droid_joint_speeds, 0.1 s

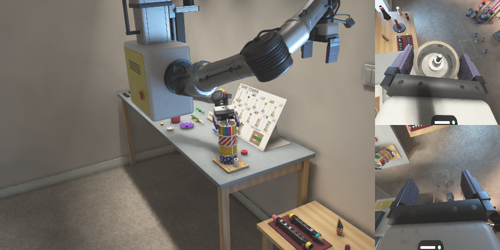R joints 162 72 -136 103 114 -109 27, 387 -473 607, 0 0 -100, 0 -100 0, 94. L joints 40 43 -72 116 103 -46 118, 339 31 215, -26 -85 -45, -96 29 0, 94. Torso joints 496. Base. Camera -429 -1286 834, 36 85 -37, 91 -41 -7

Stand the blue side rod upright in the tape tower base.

[0.00, 0.00, 0.00, 0.01, 0.00, 0.01, 0.01, 0.00, 0.03, 0.16, 0.10, 0.07, 0.16, -0.09, -0.07, 0.00, 0.001, 0.000, 0.000, 0.00]
